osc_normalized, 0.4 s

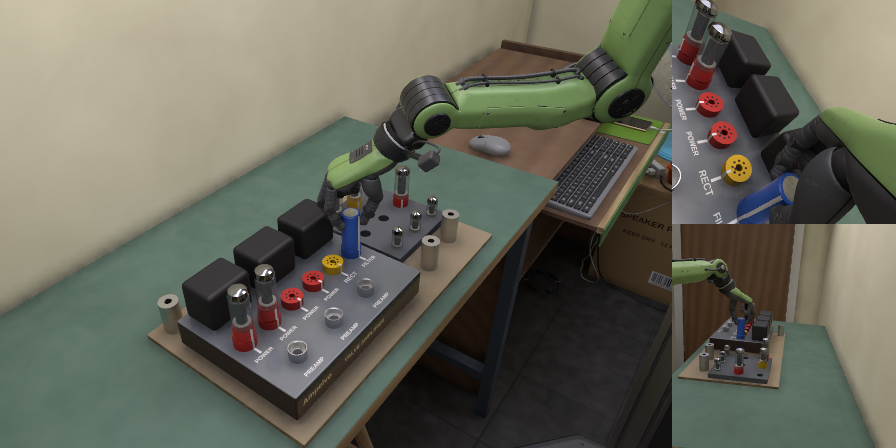R 460 -284 135, 0 -8 -100, 97 -24 2, 21, tips 11 28 123, 25 62 124, 6 66 124, -10 43 56. Base. Camera 635 435 653, -17 -80 -58, -98 21 -1

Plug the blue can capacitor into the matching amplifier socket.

[-0.002, -0.004, 0.114, 0.002, -0.002, -0.027, 0.87, -0.014, -0.047, 0.031, 0.003, 0.023, 0.008, 0.003, 0.018, 0.008, 0.000, 0.000, 0.000, 0.000, 0.000, 0.000]
